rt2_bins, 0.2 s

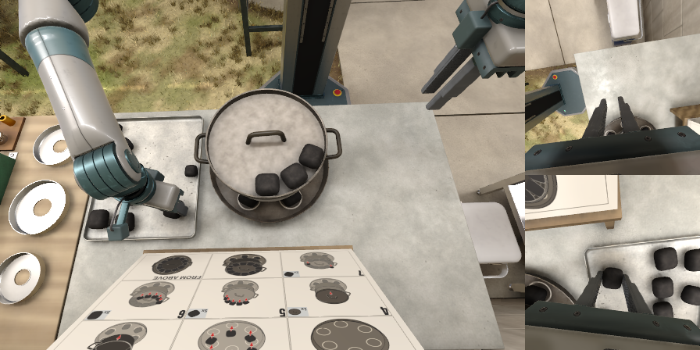R 683 -445 825, 0 0 -100, -26 -97 0, 46. L 527 115 1026, 0 0 -100, 100 -1 0, 27. Camera 824 -205 1426, -34 -2 -94, 2 100 -3

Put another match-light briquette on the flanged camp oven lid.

0 128 128 128 128 128 128 175 128 128 128 128 128 128 202
